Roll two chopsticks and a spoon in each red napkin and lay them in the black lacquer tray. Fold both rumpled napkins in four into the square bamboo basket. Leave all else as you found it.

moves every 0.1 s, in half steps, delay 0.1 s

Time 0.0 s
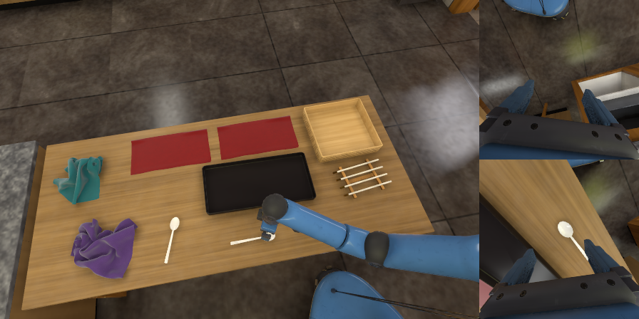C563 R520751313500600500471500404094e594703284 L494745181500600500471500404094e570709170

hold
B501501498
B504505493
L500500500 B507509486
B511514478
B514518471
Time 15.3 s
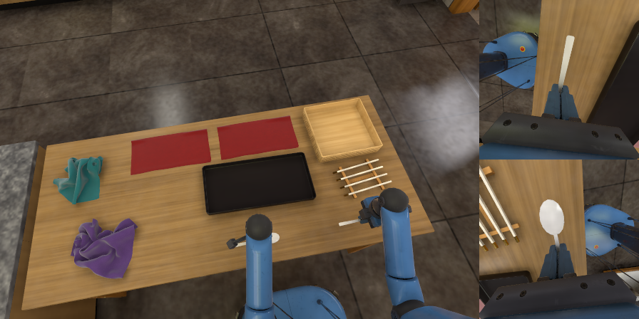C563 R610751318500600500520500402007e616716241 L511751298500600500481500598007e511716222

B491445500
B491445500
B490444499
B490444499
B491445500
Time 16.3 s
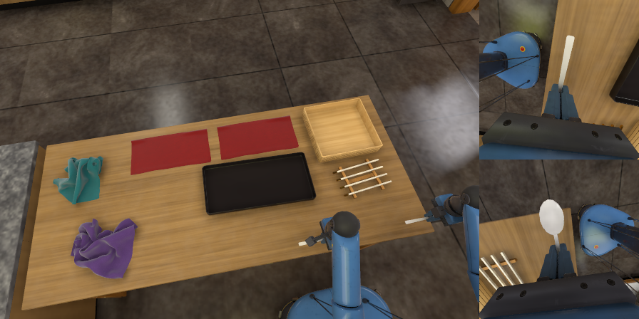C563 R671751319500600500520500402007e676716243 L572751300500600500481500598007e571716223

B493459500
B494462500
B494466500
B495470500
B496475499
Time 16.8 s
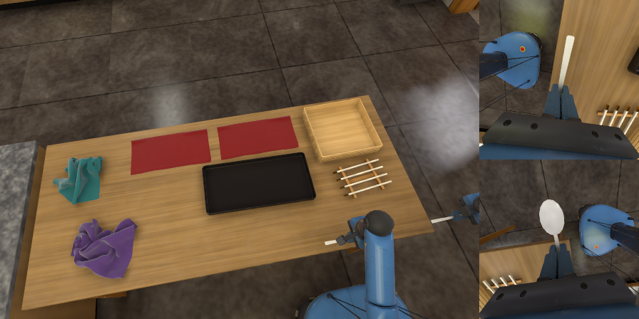C563 R695751320500600500520500402007e702716244 L596751301500600500481500598007e597716224

B497479499
B497484500
B498489501
B499494500
hold
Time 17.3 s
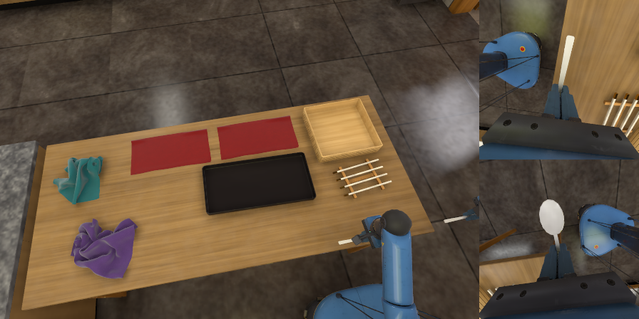C563 R705751320500600500519500402007e710716244 L605751301500600500481500598007e605716225

B500497502
B500493506
B500489509
B500486511
B500482513
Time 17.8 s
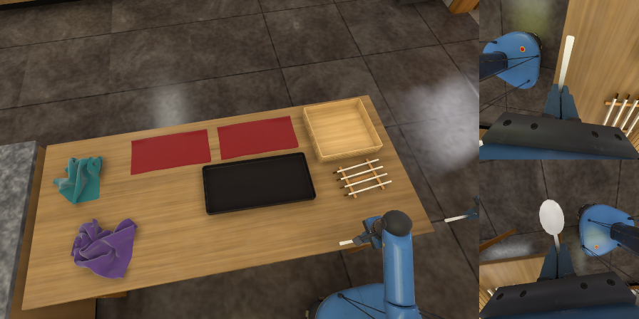C563 R705751322500600500521500402007e713716246 L607751300500600500479500598007e609716224

B500477516
B500474519
B501471522
B501468525
B501465528
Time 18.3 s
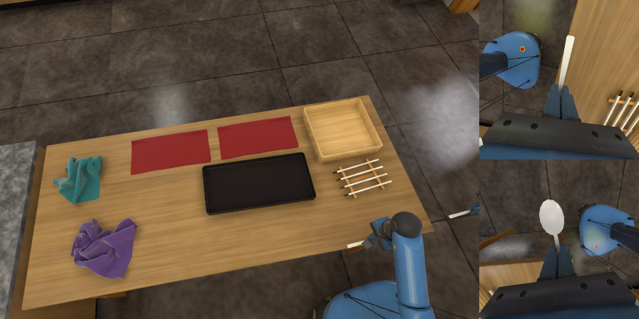C563 R711751328500600500528500404007e724716253 L614751299500600500472500596007e622716223

B501462530
B501458531
B501455533
B502453536
B502451538
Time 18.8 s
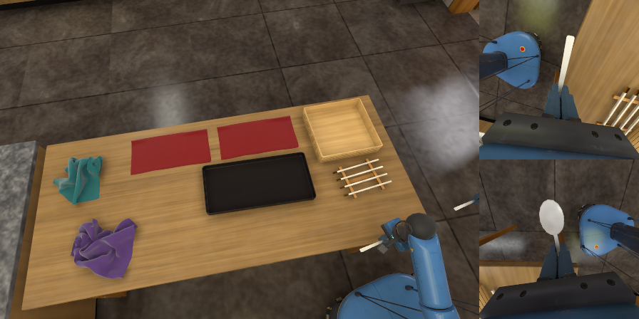C563 R717751338500600500540500408007e741716267 L624751298500600500461500592007e642716224

B502448539
B502446541
B502444543
B502443544
B503441545
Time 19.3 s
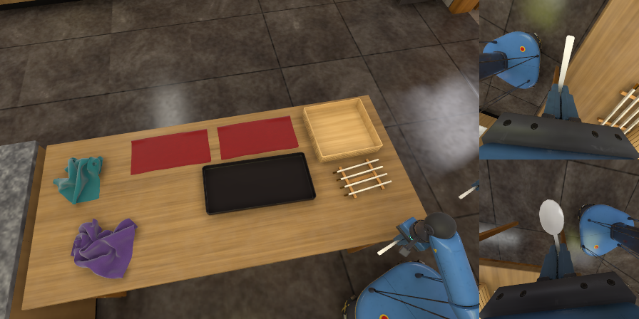C563 R724751353500600500554500416007e758716286 L638751299500600500447500585007e668716229

B503439546
B503438547
B503438547
B503438547
B502437548
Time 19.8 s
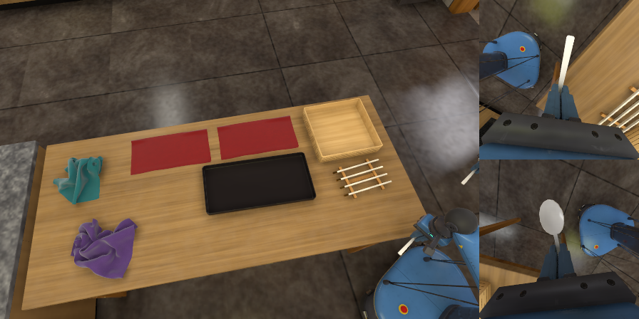C563 R729751372500600500568500426007e775716312 L654751303500600500433500574007e696716239

B502436549
B503437548
B503438547
B503438547
B503438547
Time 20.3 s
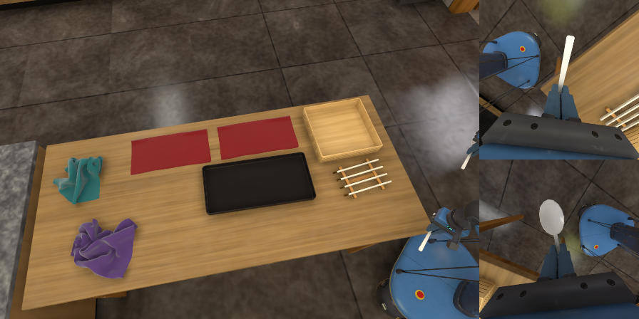C563 R731751389500600500579500439007e784716335 L668751309500600500422500562007e718716251

B503440546
B502442545
B502442544
B502444542
B502446541
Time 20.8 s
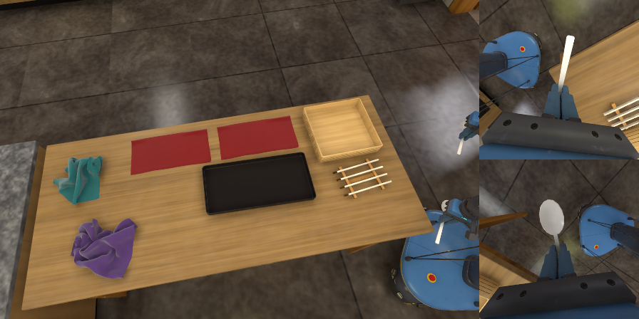C563 R729751409500600500589500455007e792716369 L683751319500600500411500546007e744716273

B502448540
B502450538
B502453536
B501456534
B501459532
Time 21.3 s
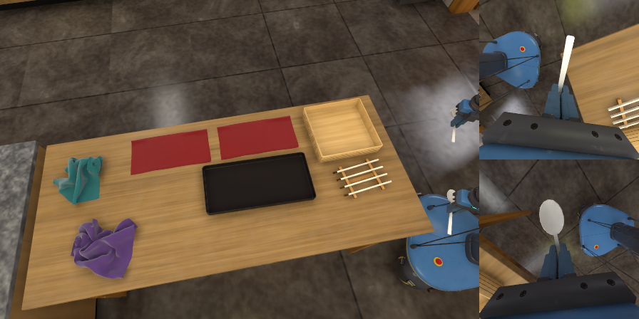C563 R724751424500600500595500468007e793716393 L692751328500600500405500532007e759716291

B501462529
B501464527
B500467524
B500471522
B501475519
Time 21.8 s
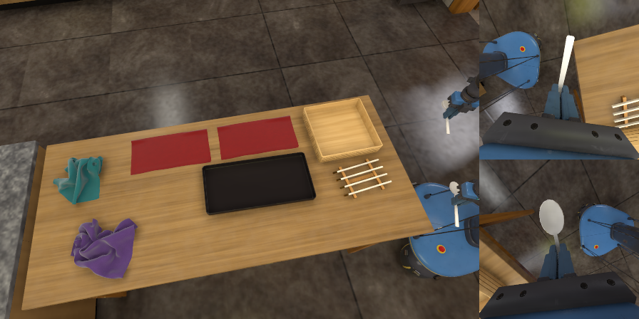C563 R721751433500600500597500478007e792716407 L698751335500600500403500523007e767716303

B501478517
B500482514
B500486511
B500490508
B500493505
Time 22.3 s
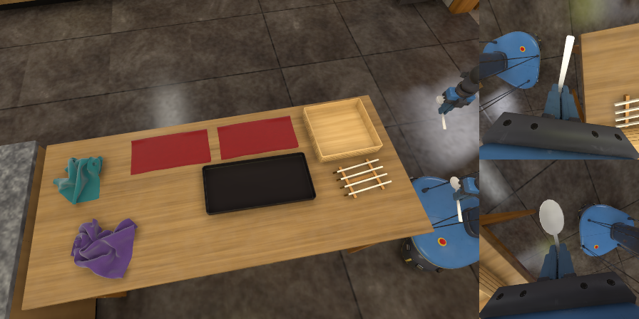C563 R718751439500600500599500484007e791716417 L701751339500600500401500517007e772716312

hold
hold
hold
hold
hold
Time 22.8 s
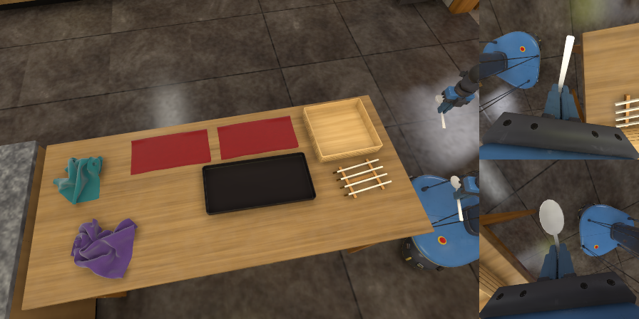C563 R717751439500600500599500484007e791716418 L701751339500600500401500516007e773716313

hold
hold
B500498501
B500496503
B500493506
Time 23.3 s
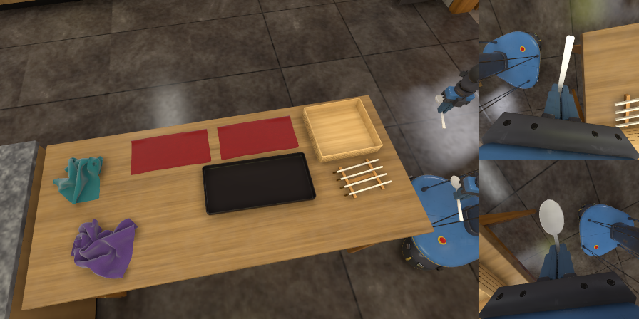C563 R717751440500600500599500485007e791716419 L701751340500600500401500516007e773716314

B500491508
B499488509
B499485510
B500483513
B500481515
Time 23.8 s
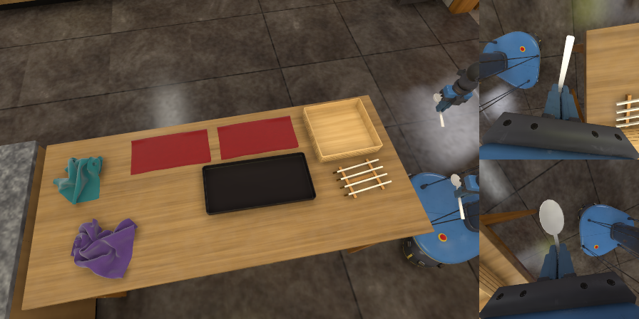C563 R716751443500600500599500488007e790716425 L703751342500600500401500513007e776716319

B499478516
B499476518
B500474520
B500471522
B500469524
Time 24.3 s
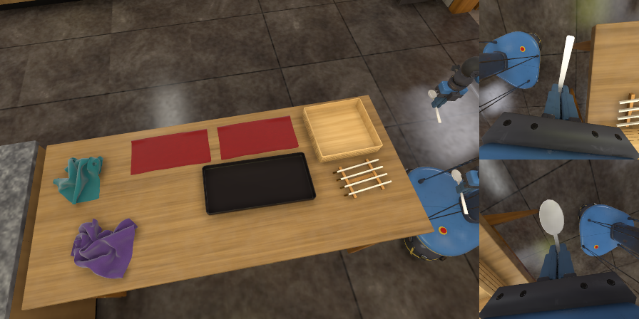C563 R712751449500600500600500495007e787716437 L707751348500600500400500506007e781716330

B499467525
B499465527
B500463529
B500461530
B499459531
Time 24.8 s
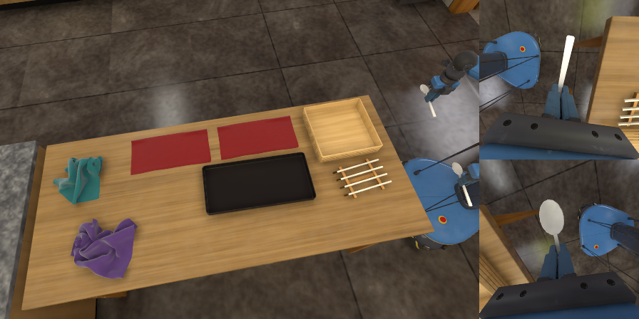C563 R707751456500600500600500504007e783716450 L711751355500600500400500497007e786716343

B500457533
B500455534
B500453536
B500451537
B500450538
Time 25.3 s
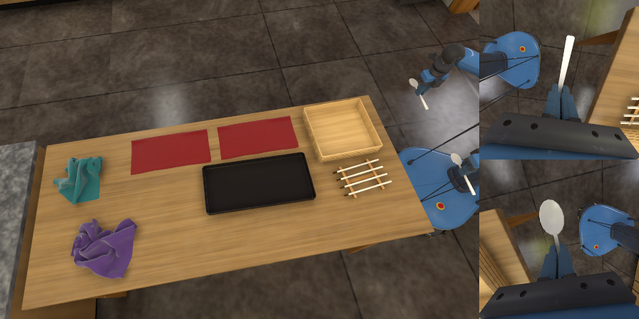C563 R698751467500600500598500518007e773716473 L716751367500600500402500482007e792716368

B500449539
B500447541
B500445542
B500445542
B500443543
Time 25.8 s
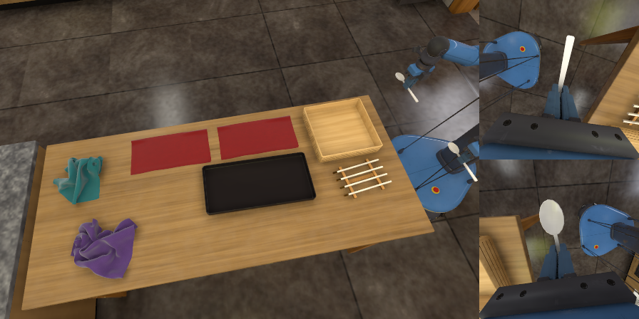C563 R686751477500600500594500533007e759716495 L719751381500600500405500467007e795716394

B500442544
B500441545
B500441546
B501439547
B501438547
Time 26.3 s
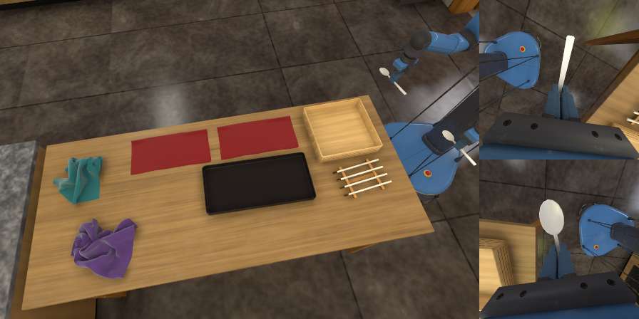C563 R671751485500600500587500549007e740716516 L720751397500600500412500452007e792716423

B500438547
B500438547
B501437548
B501437548
B500437549
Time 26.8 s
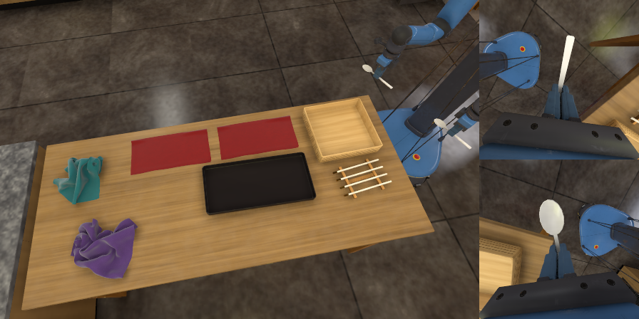C563 R654751492500600500577500564007e715716535 L718751414500600500423500436007e784716453

B500437548
B500436549
B501437548
B501436549
B500437548
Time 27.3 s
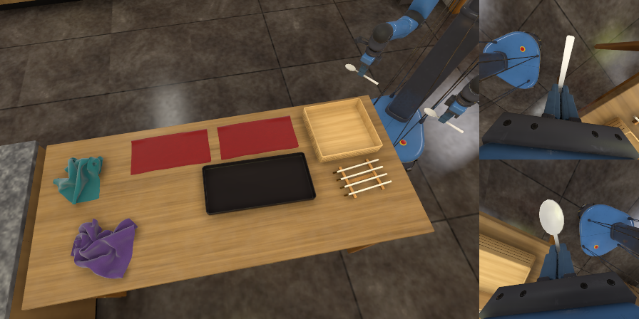C563 R636751495500600500564500577007e688716549 L713751431500600500436500423007e771716481

B500437548
B501438548
B501438547
B500439546
B500440546
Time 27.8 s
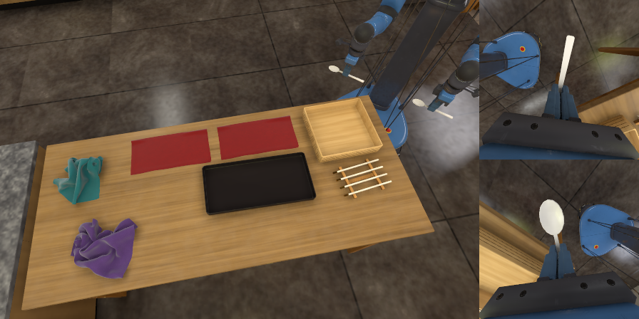C563 R617751495500600500549500587007e659716557 L705751446500600500451500413007e753716506

B500441546
B500441545
B500442544
B500444543
B500445542
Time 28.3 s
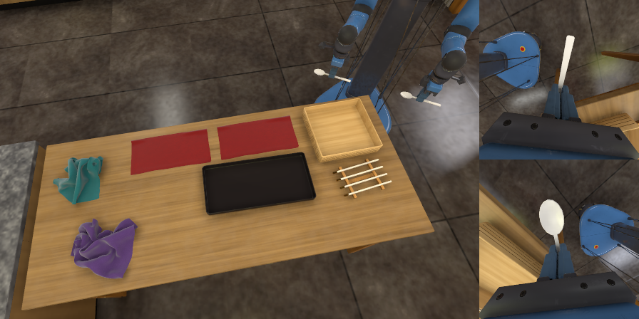C563 R600751492500600500533500595007e631716560 L696751458500600500467500406007e732716526

B500447541
B500448540
B500449539
B500451537
B500453536
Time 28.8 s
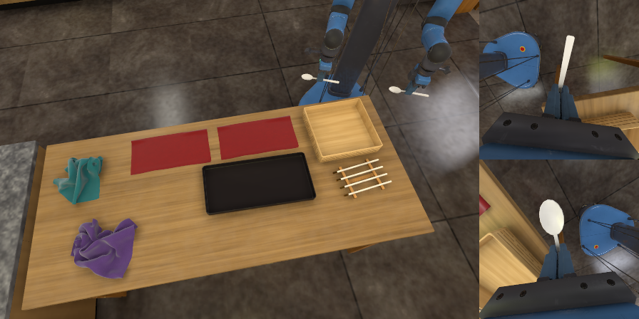C563 R586751486500600500518500598007e606716559 L685751468500600500482500402007e712716540

B500454535
B500455534
B500458532
B499460530
B499462529
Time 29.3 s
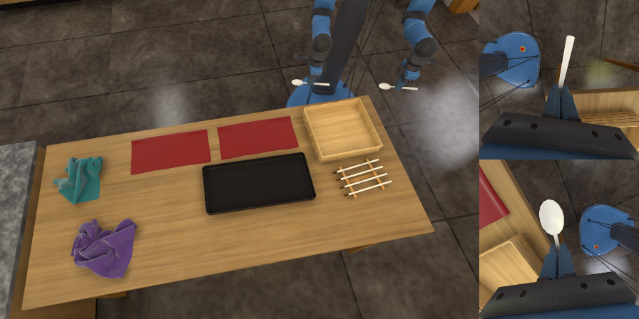C563 R574751480500600500505500600007e586716555 L675751475500600500495500400007e692716549

B500464528
B500466526
B499468524
B499470523
B500473521
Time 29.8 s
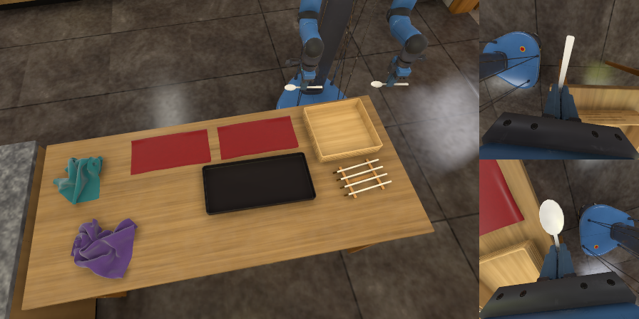C563 R567751475500600500496500600007e573716551 L668751479500600500504500400007e680716554

B500475519
B499477517
B499479516
B500482514
B500485512
